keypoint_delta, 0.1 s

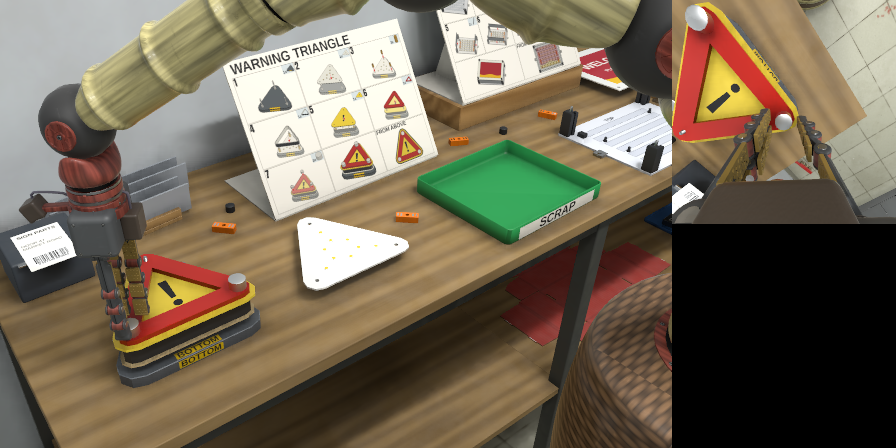R -284 600 695, 1 100 -1, 1 -1 -100, 38. Base. Camera 709, -1 55 83, 100 1 0

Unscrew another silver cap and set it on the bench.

R500511500498501479498501521 B500500500
